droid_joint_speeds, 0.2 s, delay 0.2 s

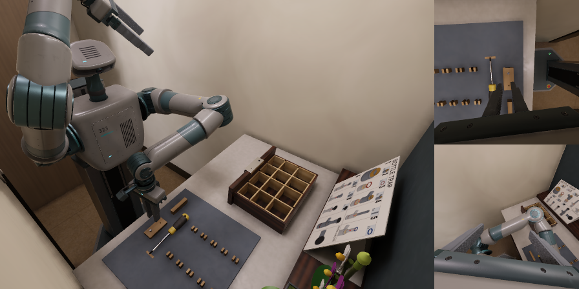R joints 129 7 -34 97 114 -99 -116, 276 88 677, 18 67 -72, 84 -48 -24, 128. L joints 104 0 -100 109 -80 77 20, 428 -114 106, 0 1 -100, -100 -7 0, 24. Torso joints 672. Base. Camera 914 -410 849, -45 66 -60, 81 58 3

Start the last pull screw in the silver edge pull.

[0.00, 0.00, 0.00, 0.01, 0.00, 0.00, 0.01, 0.00, -0.07, -0.02, -0.06, -0.01, -0.08, -0.04, 0.03, 0.81, 0.000, 0.000, 0.000, 0.00]
